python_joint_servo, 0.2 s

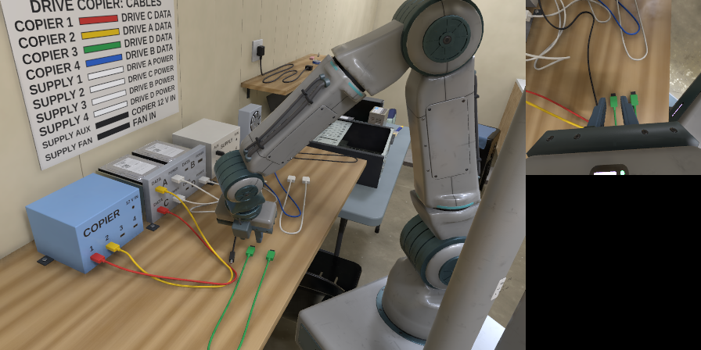R joints -67 12 -8 128 -34 52 126, 325 246 53, 34 -32 -88, -68 -73 0, 26. Torso joints 579. Base. Camera -248 565 548, 76 -45 -47, -48 -88 6
arm.servo_j([-1.162, 0.211, -0.139, 2.233, -0.590, 0.901, 2.194])
arm.gripper.move(0.026)
torso.move(0.579)
base.move(0.000, 0.000, 0.000)

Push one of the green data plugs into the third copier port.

arm.servo_j([-1.164, 0.250, -0.141, 2.251, -0.609, 0.853, 2.231])
